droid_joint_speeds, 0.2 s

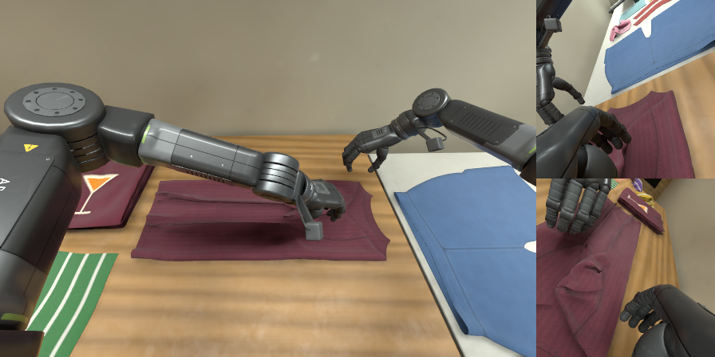R joints 89 48 -96 66 128 -68 -75, 549 -275 906, 0 2 -100, 13 99 1, 45, tips 15 16 125, 21 77 125, 4 77 125, -12 77 122, -27 79 110. L joints 99 13 -108 109 61 -38 45, 369 -130 909, 2 -7 -100, -37 93 -7, 45, tips 15 -16 124, 21 -77 125, 4 -77 125, -13 -78 121, -27 -79 109. Torso joints 283. Base. Head 0 46. Camera 97 -2 1371, 66 0 -75, 0 -100 0

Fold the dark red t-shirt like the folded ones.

[-0.08, 0.00, 0.02, -0.01, 0.00, 0.06, -0.08, 0.53, 0.000, 0.000, 0.000, 0.000, 0.000, 0.000, 0.000, 0.000, 0.000, 0.000, 0.000, 0.000, 0.000, 0.000, 0.000, -0.05, -0.66, -0.02, -0.65, 0.67, 0.19, -0.76, 0.53, 0.000, 0.000, 0.000, 0.000, 0.000, 0.000, 0.000, 0.000, 0.000, 0.000, 0.000, 0.000, 0.000, 0.000, 0.000, 0.000, 0.000, 0.000, 0.00, 0.00, 0.00]
